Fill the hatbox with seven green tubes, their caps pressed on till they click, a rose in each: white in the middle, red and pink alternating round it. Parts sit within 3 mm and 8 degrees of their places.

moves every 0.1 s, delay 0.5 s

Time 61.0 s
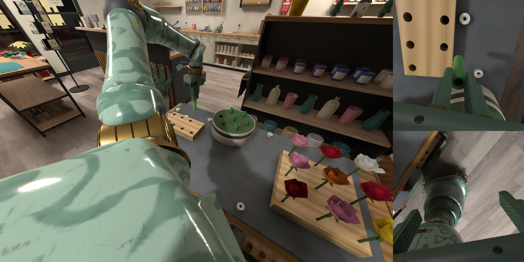C542 R582555204500600500534500406110e584520134 L500585404499600500566501575017e458503352 E570543

L525498492500501498500
L513498497
L504499499500500499500
L500499500
hold
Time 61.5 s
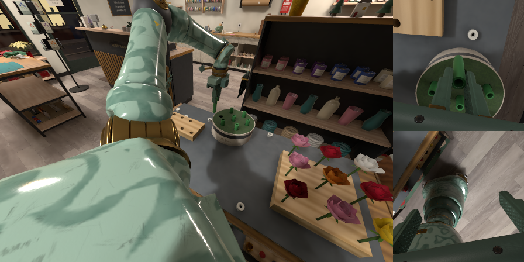C542 R582555204500600500534500406110e584520134 L523584397498600500566501575017e474503354 E570543

hold
hold
L499505500
L500510500
L500513500
L500514500
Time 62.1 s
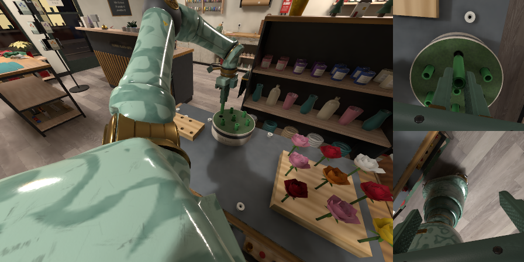C542 R582555204500600500534500406110e584520134 L533583394500600500566500575017e478503354 E570543

L500518500501500500500
L499522500
L499525500
L500524500500500500500
L500518500
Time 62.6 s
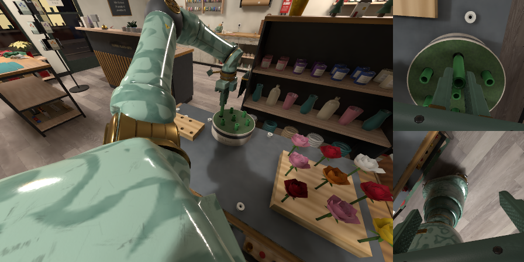C542 R582555204500600500534500406110e584520134 L533588394500600500566500575017e479504355 E570543

L499512500
L499506500
hold
hold
L500499499
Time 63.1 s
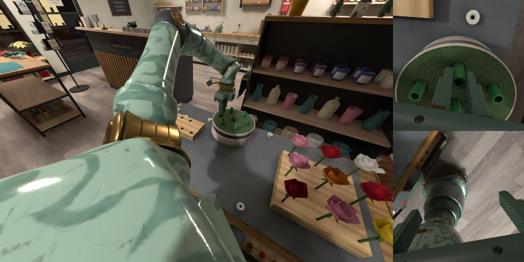C542 R582555204500600500534500406110e584520134 L533599394500600500566500575017e481509357 E570543

L500499499500500500519
hold
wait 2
L500498500
L500489500
L499480501500499500503
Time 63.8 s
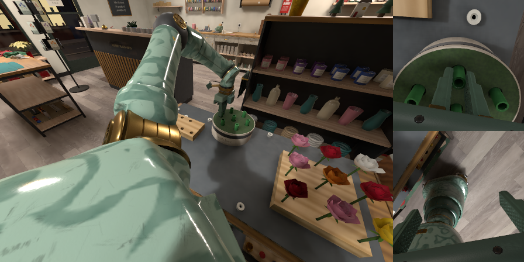C542 R582555204500600500534500406110e584520134 L533602394500600501566500575028e481511358 E570543

L493481508498497498500
L486490516496495495504
L481507523494493493500
L478522526493491492503
L480531524494492492500
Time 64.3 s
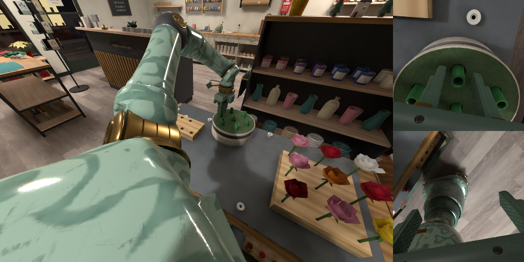C542 R582555204500600500534500406110e584520134 L533600394500600500566500575036e481510358 E570543

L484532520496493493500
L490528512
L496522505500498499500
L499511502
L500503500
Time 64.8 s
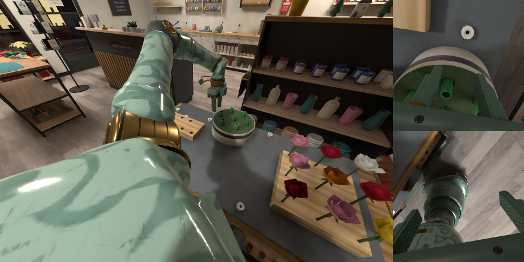C542 R582555204500600500534500406110e584520134 L526600403510599493558501582046e474516360 E570543

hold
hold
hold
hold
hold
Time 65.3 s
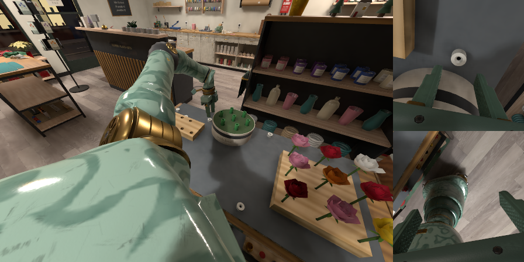C542 R582555204500600500534500406110e584520134 L521613409516598489552501586046e473527362 E570543

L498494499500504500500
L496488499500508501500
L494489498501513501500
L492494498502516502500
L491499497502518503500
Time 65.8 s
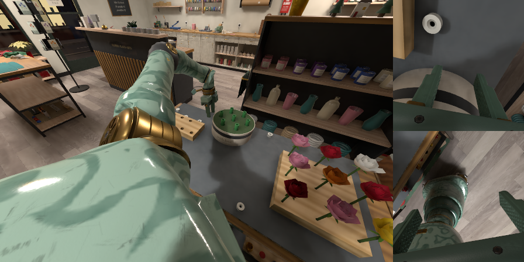C542 R582555204500600500534500406110e584520134 L521613409516598490552500586046e473527362 E570543

L491501498502518503500
L491502498502518502500
L491502498502518502500
L491503497502518502500
L491503498503518501500
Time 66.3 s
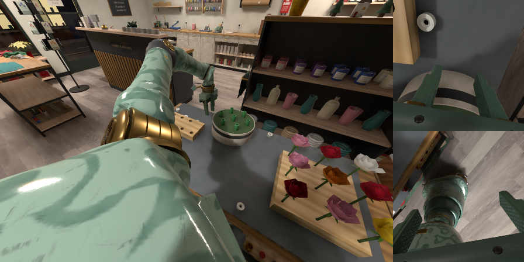C542 R582555204500600500534500406110e584520134 L519609409514598489564500577046e472525362 E570543

L492503498503518501500e492502500
L492502498502518501500
L491503498502518501500
L492502499503518501500
L491503498503518501500
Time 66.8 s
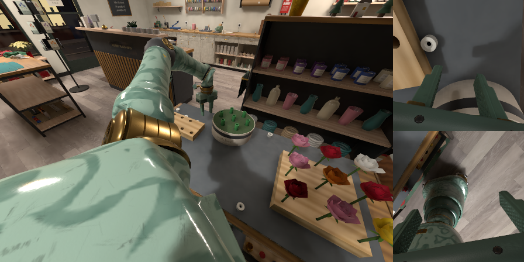C542 R582555204500600500534500406110e584520134 L514611407505599490587500548046e471524362 E570543

L492502498503518500500
L492502498503518500500
L492503499503517500500
L494502499502514500500
L496501499501510500500
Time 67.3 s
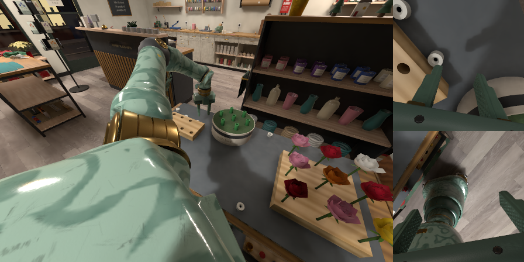C542 R582555204500600500534500406110e584520134 L509612406501600494599500516046e466524361 E570543

hold
L499500500
L499499500500500500500
hold
hold
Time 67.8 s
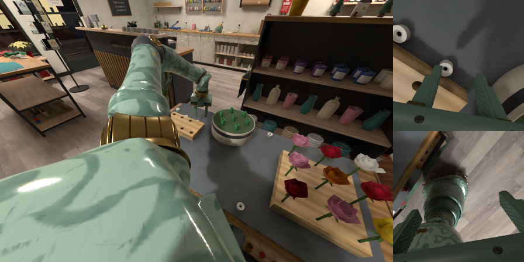C542 R582555204500600500534500406110e584520134 L506614406500600499599500485046e463523360 E570543

L499494499500503500500
L497490499500506500500
L494493498500511500500
L492500496500514500500
L492505496500516500500
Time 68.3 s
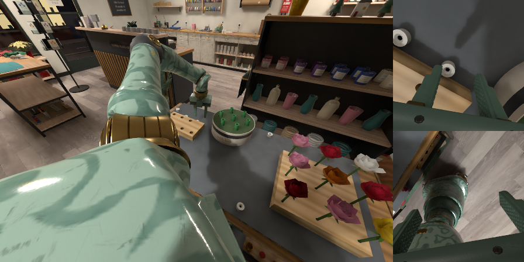C542 R582555204500600500534500406110e584520134 L505614406500600500598500480046e462522360 E570543

L493506497500515500500
L494506497500512500500
L496504498500509501500
L498502499
L499500500500501500500
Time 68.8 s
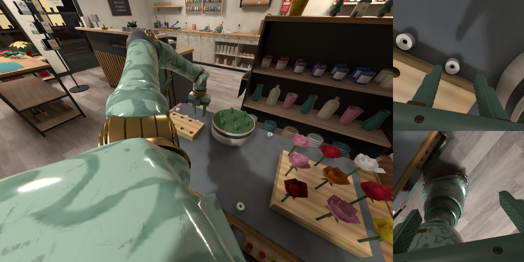C542 R582555204500600500534500406110e584520134 L503611405500600500595500468046e461519359 E570543

hold
hold
L500510499
L500520499
L500524500
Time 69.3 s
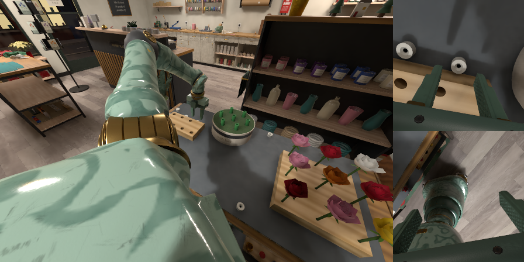C542 R582555204500600500534500406110e584520134 L501614404499600500585500448046e459520359 E570543

L500521500
L499512500
hold
hold
L500500499500500500460
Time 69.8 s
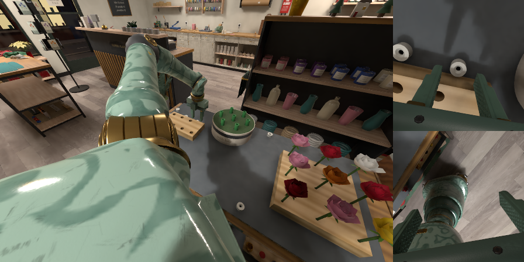C542 R582555204500600500534500406110e584520134 L500619404500600500585500448046e459523360 E570543

L500500500500500500460
L500500500500500500460
hold
L500497499
L500487499
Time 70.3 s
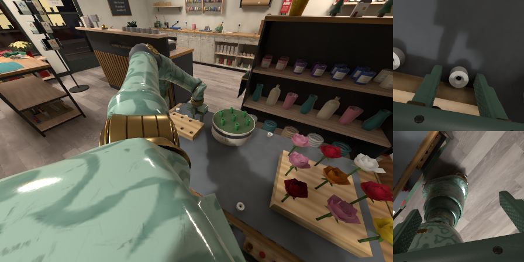C542 R582555204500600500534500406110e584520134 L500624404500600500585500448046e459528361 E570543

L502474500500501500500
L507462498500504500500
L514455495500507500500
L524456492500511500500
L532462489499515500500
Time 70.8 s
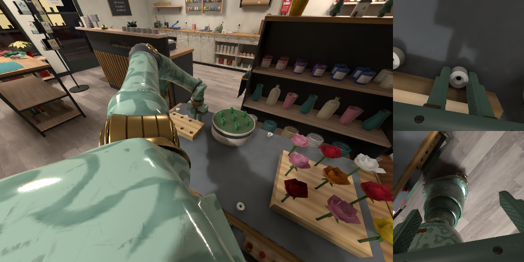C542 R582555204500600500534500406110e584520134 L501623403500600500586500448024e459528361 E570543

L537471488499517500500
L539477488499518500500
L539480489500518500500
L538482489500517499500
L531485490500514499500
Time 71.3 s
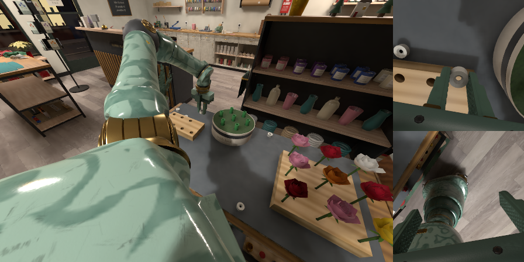C542 R582555204500600500534500406110e584520134 L509603401500600501578500437024e461514358 E570543

L521489493500510500500
L510494497499505500500
L503498499
L500500500500500499500
hold
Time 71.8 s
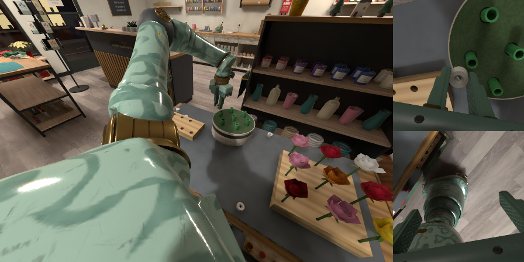C542 R582555204500600500534500406110e584520134 L527592396500600500556501417024e472509357 E570543

hold
L498508500
L498516500
L498518500
L499516500
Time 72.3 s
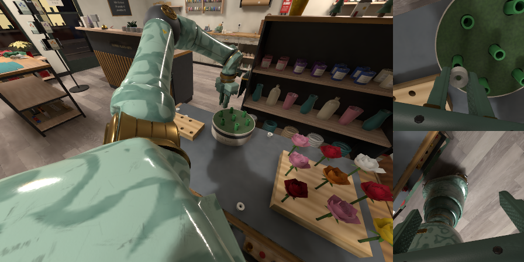C542 R582555204500600500534500406110e584520134 L533589394500600500548500412024e477508357 E570543

L499514500
L500511500
L500510500
L499511499
hold
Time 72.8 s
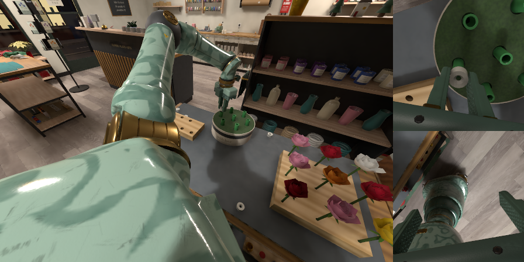C542 R582555204500600500534500406110e584520134 L532595394500600500548500412024e477510358 E570543

L499510500
hold
L498510500
hold
hold
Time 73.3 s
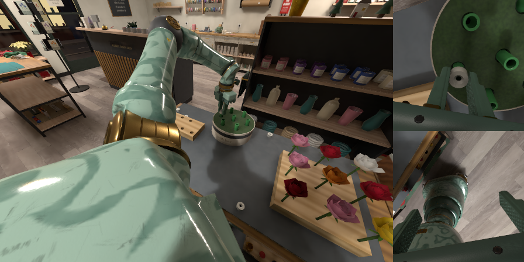C542 R582555204500600500534500406110e584520135 L533599394501600501548500412024e478513359 E570543

L499504500
L499498500499500501518
L499497500
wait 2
L499497500
L499486501
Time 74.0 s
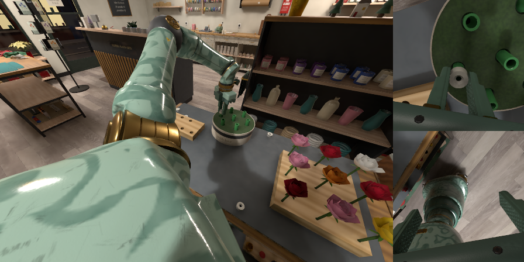C542 R582555204500600500534500406110e584520134 L532599394500600500548500412026e478512359 E570543

L496476502500502500500
L480481506500508500500
L462494513500514500500
L453506517500518500500
L451512518500519501500
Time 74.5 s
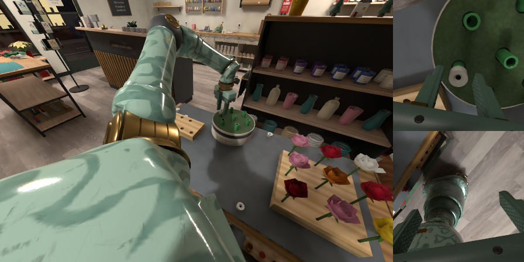C542 R582555204500600500534500406110e584520134 L532598394500600500548500412042e477512358 E570543

L451513517500520501500
L450513517500520501503
L450513517500519501500
L450513518500519501500
L451513518500519501500
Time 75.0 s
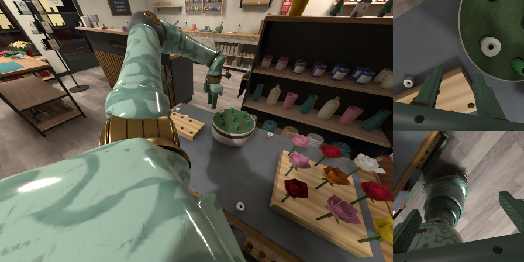C542 R582555204500600500534500406110e584520134 L517593400501600500528500404042e466511357 E570543

L451512518500519501500
L451512517500520501500
L451512517500520501500
L452513517500519501500
L455513516500518501500
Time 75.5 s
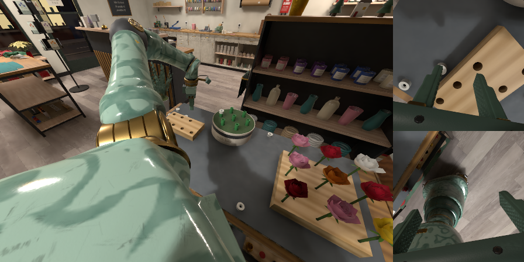C542 R582555204500600500534500406110e584520134 L491600409501600500492500400045e454514355 E570543

L467516512500513500500
L481517507501508500500
L492511503501504501500
hold
hold
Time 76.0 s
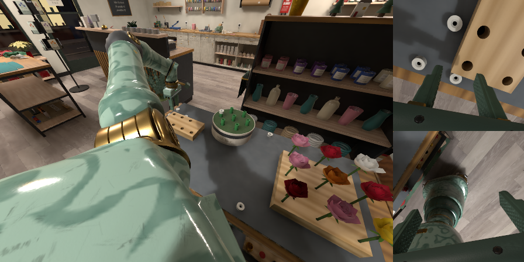C542 R582555204500600500534500406110e584520134 L465608419500600499457500410045e449520356 E570543

hold
L499507499
L499515499
L500519499
L500520499
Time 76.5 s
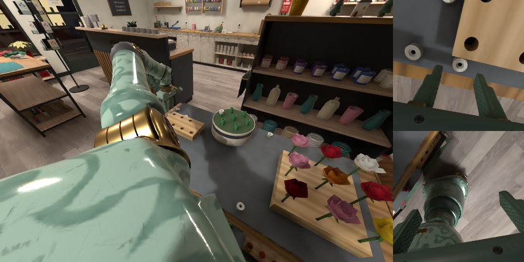C542 R582555204500600500534500406110e584520134 L458613422500600500448500415045e448526357 E570543

L499518499
L499514500
L500508499
hold
hold
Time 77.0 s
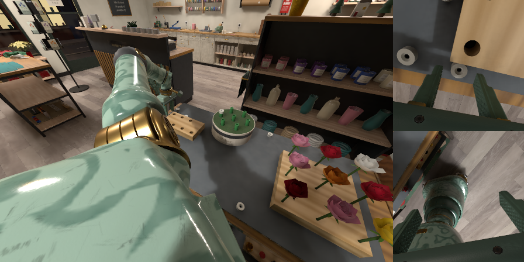C542 R582555204500600500534500406110e584520134 L458619421500600500448500415045e449529358 E570543

L499499500500500500460
L499500500500500500460
L500500500500500500460
L500500500500500500490
L500498500500500500490
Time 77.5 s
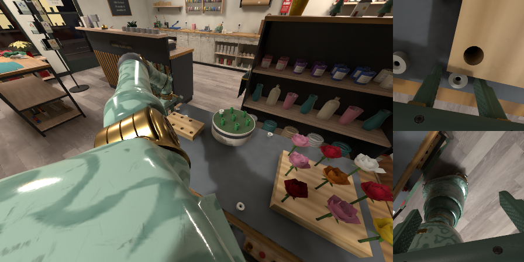C542 R582555204500600500534500406110e584520134 L458625421500600500448500415045e450533358 E570543

L500487500500500500490
L500472500
L503458498500499500500
L508450496500498500500
L520452491499496500500
L532460487499493499500
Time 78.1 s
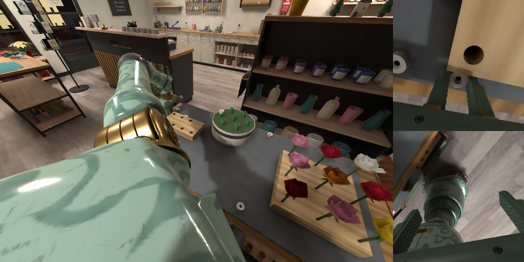C542 R582555204500600500534500406110e584520134 L457625421500600500448500415024e450533358 E570543

L542473483500491499500
L548483481500490499500
L551490480500489499500
L552493479500488499500
L552494479500488499500e513496503
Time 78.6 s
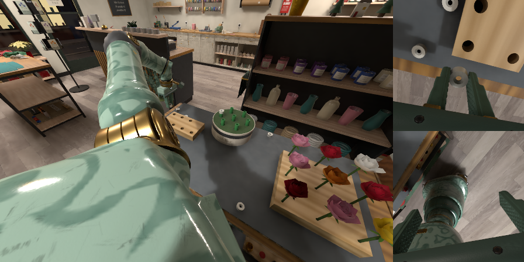C542 R582555204500600500534500406110e584520134 L462603420500600500451500413024e448518355 E570543

L552493479499489499500e514499504
L552493479499489499500
L552493479500488499500
L552493479500488499500
L552493480500489499500
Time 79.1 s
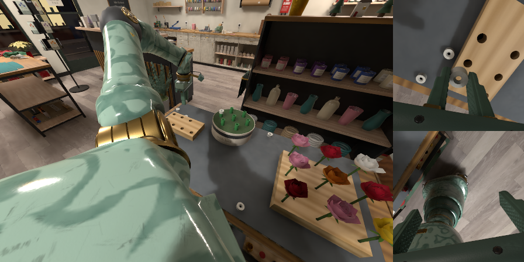C542 R582555204500600500534500406110e584520134 L484594410500600501466501406024e453508353 E570543

L552493480500489499500
L552493480500488499500
L552492479500488499500
L549494480500489499500
L536502485500492499500
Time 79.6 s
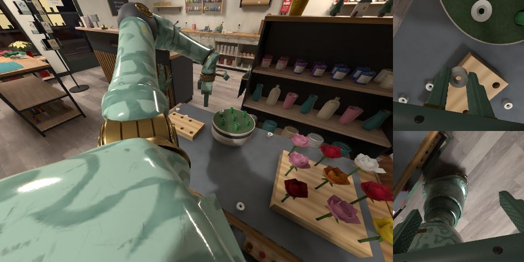C542 R582555204500600500534500406110e584520134 L515590398500600500490500401024e463507355 E570543

L522509492500496499500
L509508497500498498500
L502503500500499499500
hold
hold
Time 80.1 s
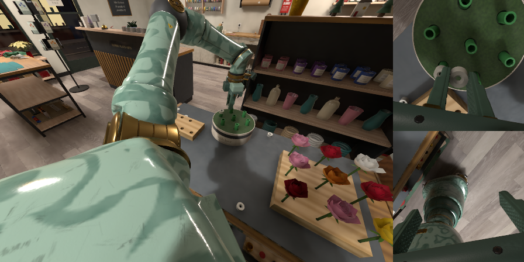C542 R582555204500600500534500406110e584520134 L539586388499600500509500400024e484504355 E570543

L498507501
L497515501
L498518501
L499516501
L499513500
